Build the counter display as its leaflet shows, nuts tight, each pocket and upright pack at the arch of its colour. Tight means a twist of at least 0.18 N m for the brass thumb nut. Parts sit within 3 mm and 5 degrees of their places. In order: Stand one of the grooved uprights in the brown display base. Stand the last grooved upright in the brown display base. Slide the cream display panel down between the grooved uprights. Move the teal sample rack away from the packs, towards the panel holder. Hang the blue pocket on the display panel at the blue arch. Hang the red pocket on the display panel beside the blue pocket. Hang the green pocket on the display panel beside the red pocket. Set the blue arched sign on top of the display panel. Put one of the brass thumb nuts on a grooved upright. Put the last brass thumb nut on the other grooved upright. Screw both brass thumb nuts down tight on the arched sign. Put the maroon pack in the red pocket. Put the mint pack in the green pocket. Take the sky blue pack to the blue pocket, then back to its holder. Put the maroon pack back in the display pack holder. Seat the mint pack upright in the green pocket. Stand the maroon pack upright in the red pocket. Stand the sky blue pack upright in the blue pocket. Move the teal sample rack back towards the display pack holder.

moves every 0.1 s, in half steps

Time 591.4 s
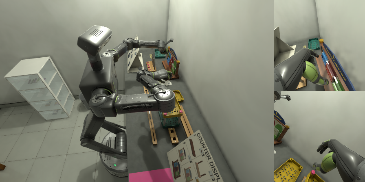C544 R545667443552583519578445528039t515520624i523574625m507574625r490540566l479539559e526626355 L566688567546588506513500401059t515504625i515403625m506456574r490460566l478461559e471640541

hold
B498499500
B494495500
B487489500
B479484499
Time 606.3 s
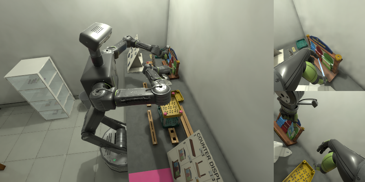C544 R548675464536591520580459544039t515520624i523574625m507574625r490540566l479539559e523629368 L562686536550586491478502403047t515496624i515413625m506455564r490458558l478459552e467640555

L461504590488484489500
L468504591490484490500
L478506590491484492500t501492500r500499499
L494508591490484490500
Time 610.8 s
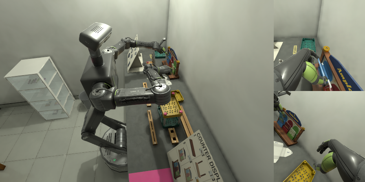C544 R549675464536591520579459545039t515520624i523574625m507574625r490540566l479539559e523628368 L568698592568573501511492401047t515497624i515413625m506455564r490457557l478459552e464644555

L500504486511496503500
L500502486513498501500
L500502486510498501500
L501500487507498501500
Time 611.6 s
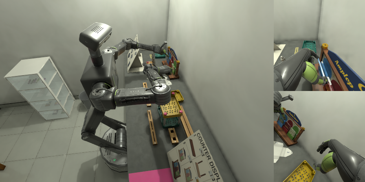C544 R549675464536591520579459545039t515520624i523574625m507574625r490540566l479539559e523628368 L569700589567574510513501401047t515497624i515413625m506455564r490457557l478459552e466646554

hold
L501502499502500504500
L506508500503500508500
L510510498500500514500
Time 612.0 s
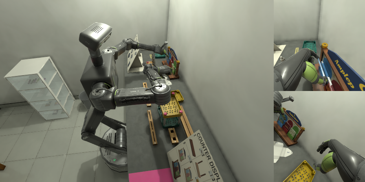C544 R548675464536591520579459545039t515520624i523574625m507574625r490540566l479539559e523628368 L569701590565576511513503401047t515497625i515413625m506455564r490457557l478459552e468646554

L511508500499500518500
L514506500499500518500
L511504500499500518500
L511502500498500520500
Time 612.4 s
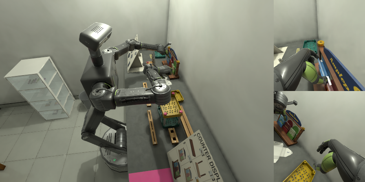C544 R549675464536591520580459545039t515520624i523574625m507574625r490540566l479539559e523628368 L572704590553584510513504401047t515497625i515413625m506455564r490457557l478459552e475646550

L511500500499500518500
L510500498499500516500
L506502497497500511500
L501502499
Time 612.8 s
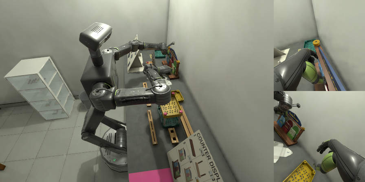C544 R549675464536591520580459545039t515520624i523574625m507574625r490540566l479539559e523628368 L574705590543590508512503401047t515497625i515413625m506455564r490457557l478459552e482647545

L499502499501500501500
L496502499501500499500
L494500497e500496500
L494498497501500496500
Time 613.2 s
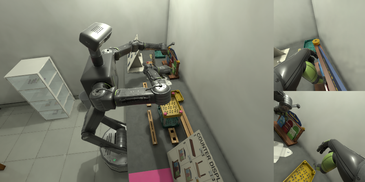C544 R548675464536591520579459545039t515520624i523574625m507574625r490540566l479539559e523628368 L574706590543590508512503401047t515497625i515413625m506455564r490457557l478459552e483647545

L496496496
L494498497500500497500
L494498497500500497500
hold
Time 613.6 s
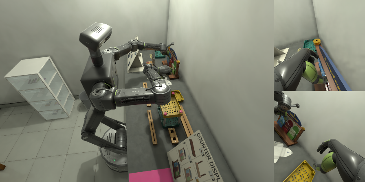C544 R549675464536591520579459545039t515520624i523574625m507574625r490540566l479539559e523628368 L573706590545589509512503401047t515497625i515413625m506455564r490457557l478459552e481646546

hold
hold
hold
Lt500496500i500504500
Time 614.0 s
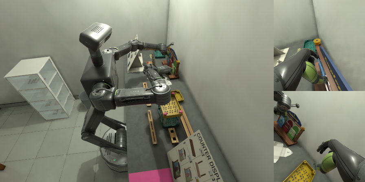C544 R549675464536591520579459545039t515520624i523574625m507574625r490540566l479539559e523628368 L573706590545589509512503401047t515497625i515413625m506455564r490457557l478459552e481646546

L498496496t499500500i500501500
L497496494t500502500i500498500
L497494494500500497500t500503500i500497500
hold
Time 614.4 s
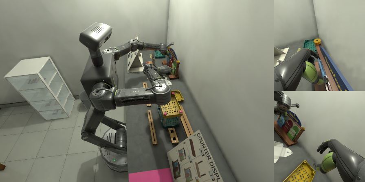C544 R549675464536591520579459545039t515520624i523574625m507574625r490540566l479539559e523628368 L573706590546588509512503401051t515499624i515410625m506455564r490457557l478459552e480646546

L494492497
L494490497
L494490497i500497500m500500501r500500501l500500501
L496492496t500499500i500498500m500501505r500500502l500500503
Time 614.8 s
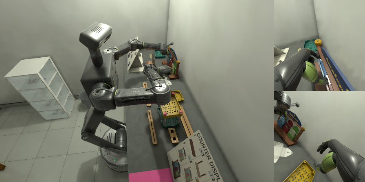C544 R548675464536591520579459545039t515520624i523574625m507574625r490540566l479539559e523628368 L572705590546588508512503401053t515500624i515408625m506455564r490457558l478459552e479646547

L494490497m500501507r500503504l501502505
L494490497m500501507r500502504
L491488497m500500505r500501503l500500503
L490484496m500500503r500500502l500500502
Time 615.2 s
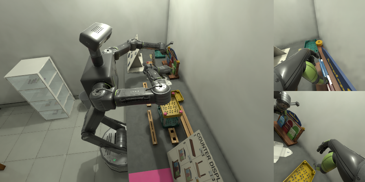C544 R549675464536591520579459545039t515520624i523574625m507574625r490540566l479539559e523628368 L571703590546588509512503401052t515499625i515408625m506456572r490459562l478460557e478645548

L484478496m500500502r500500502l500501502
L474470495r500500502l501501502
L463460495r500500502
L452450493r500500502
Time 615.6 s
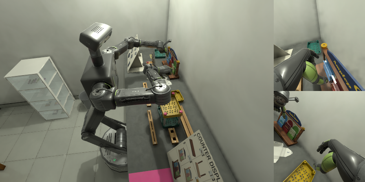C544 R549675464536591520579459545039t515520624i523574625m507574625r490540566l479539559e523628368 L566697589546588509513503401051t515499625i515408625m506456574r490460565l479461559e472642552

L445442491
L445438491
L447438491
L460450493
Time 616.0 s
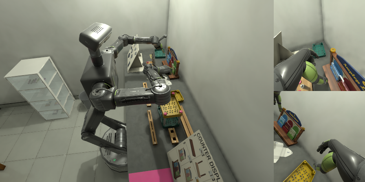C544 R548675464536591520579459545039t515520624i523574625m507574625r490540566l479539559e523628368 L554684588547588509513503401051t515499625i515408625m506456574r490460566l479461559e459638558

L474468495
L487482496
hold
hold
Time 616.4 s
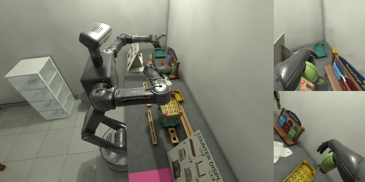C544 R549675464536591520580459545039t515520624i523574625m507574625r490540566l479539559e523628368 L552681587546588508513503401051t515499625i515408625m506456574r490460566l479461559e456637559

hold
L503506489499496499500t500495500i500507500
L509518476496492496500t500489500i500513500
L520536458491488492500t500489500i500513500e531506491
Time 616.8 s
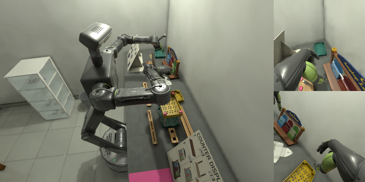C544 R548675464536591520579459545039t515520624i523574625m507574625r490540566l479539559e523628368 L554684584548587508517500401040t515492625i515417625m506456574r490460566l479461559e458638558

L528550447487484488500t500489500i500506500e541510486
L535558437484482485500t500497500i500504500e550518482
L535562434481480485500t500498500
L535560434483480486500t500498500
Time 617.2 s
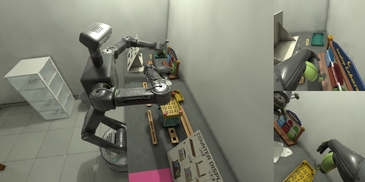C544 R549675464536591520580459545039t515520624i523574625m507574625r490540566l479539559e523628368 L562698571556583505530485406031t515486625i515422625m506456574r490460566l479461559e467641555

L531552441486482486500t500497500i501504500
L523538456488486489500t500498500i500501500
L513524471493492493500t500496500i500504500
L505510486497496497500t500500499i500499500
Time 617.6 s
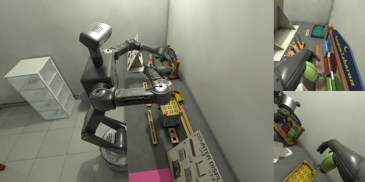C544 R549675464536591520579459545039t515520624i523574625m507574625r490540566l479539559e523628368 L567706562561579505537476410026t515482624i515425625m506456574r490460566l479461559e475646550

Lt500501500
L497496497t500502500
Li500499500
hold
L503498500
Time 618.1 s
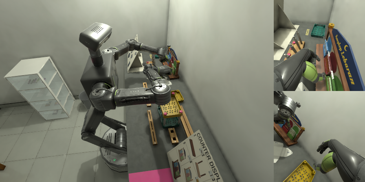C544 R548675464536591520579459545039t515520624i523574625m507574625r490540566l479539559e523628368 L567706562561579505537476410029t515484624i515423625m506456574r490460566l479461559e475646550

L508500500
L513500498500502497500
L514500500
L511498500
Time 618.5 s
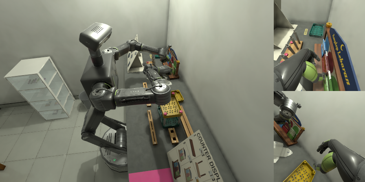C544 R549675464536591520579459545039t515520624i523574625m507574625r490540566l479539559e523628368 L571707563562578504536476410029t515484624i515423625m506456574r490460566l479461559e477647549

L508498500
L507498498
L507498498
L506498500
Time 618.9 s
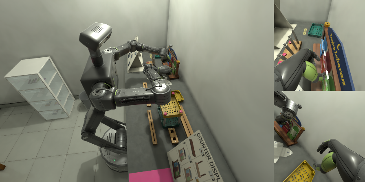C544 R549675464536591520579459545039t515520624i523574625m507574625r490540566l479539559e523628368 L573707563562578504536476410029t515484624i515423625m506456574r490460566l479461559e478648548

L503498500
L500498500
hold
L497498500
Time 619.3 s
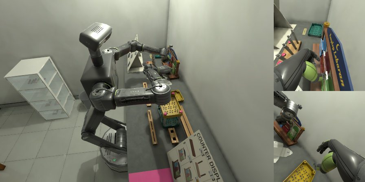C544 R549675464536591520579459545039t515520624i523574625m507574625r490540566l479539559e523628368 L573708563562578504536476410029t515484624i515423625m506456574r490460566l479461559e479648547

hold
hold
L500496500
hold
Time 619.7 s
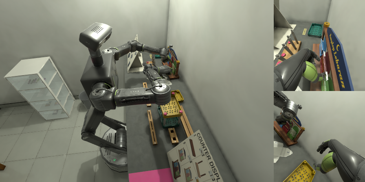C544 R548675464536591520579459545039t515520624i523574625m507574625r490540566l479539559e523628368 L573708564562578504536476410029t515484624i515423625m506456574r490460566l479461559e479648547

hold
L497496497
hold
hold
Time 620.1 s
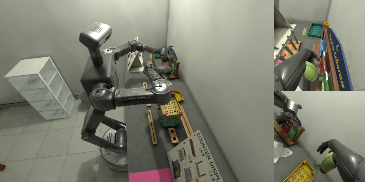C544 R548675464536591520579459545039t515520624i523574625m507574625r490540566l479539559e523628368 L573708564562578504536476410029t515484624i515423625m506456574r490460566l479461559e479648547

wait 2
L498496496
L497496494500498500500
L497494494
L496492496
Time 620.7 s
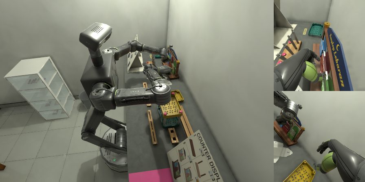C544 R549675464536591520579459545039t515520624i523574625m507574625r490540566l479539559e523628368 L573707563562578504537476410029t515484624i515423625m506456574r490460566l479461559e479648547

L493488496
L490486496
L486486495
L481486491501502501500e486488509
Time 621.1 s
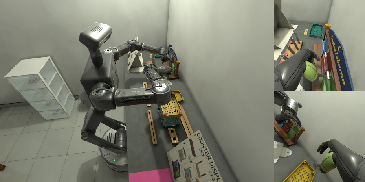C544 R549675464536591520579459545039t515520624i523574625m507574625r490540566l479539559e523628368 L571705563562578504537476410029t515484624i515423625m506456574r490460566l479461559e477647548

L478484482504506504500
L478486471509510505500
L483488454514518508500
L489488442519522509500
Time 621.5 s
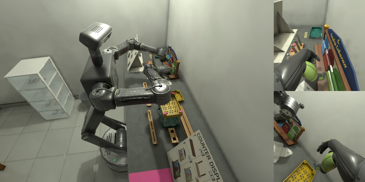C544 R548675464536591520579459545039t515520624i523574625m507574625r490540566l479539559e523628368 L567703555558581505528485405029t515484624i515423625m506456574r490460566l479461559e475645550

L493488438520524511500
L496490444520522511500
L496492458514518508500
L495494473509512505500e511496494
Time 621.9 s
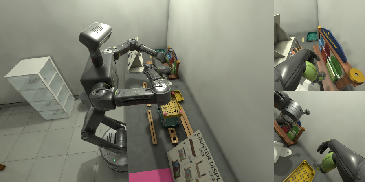C544 R549675464536591520580459545039t515520624i523574625m507574625r490540566l479539559e523628368 L566701545553584506514499401029t515484624i515423625m506456574r490460566l479461559e477645549

L497496486e506496497
Le506498497
L497498497
hold
L499498499
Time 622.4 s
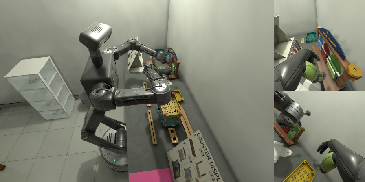C544 R548675464536591520579459545039t515520624i523574625m507574625r490540566l479539559e523628368 L566702544553585507513500401029t515484624i515423625m506456574r490460566l479461559e478644548

L504500498
L508506497
L516510498501500501500
L521514498
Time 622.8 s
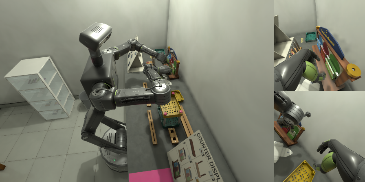C544 R548675464536591520579459545039t515520624i523574625m507574625r490540566l479539559e523628368 L568703544553585507513500401029t515484624i515423625m506456574r490460566l479461559e480645547

L521512498
L517510497
L513504498
L511500500
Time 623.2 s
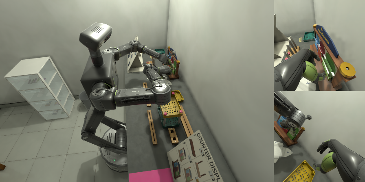C544 R549675464536591520580459545039t515520624i523574625m507574625r490540566l479539559e523628368 L573706544552585507513500401029t515484624i515423625m506456574r490460566l479461559e483647544

L508496500
L508496500
L510496498
L510496498
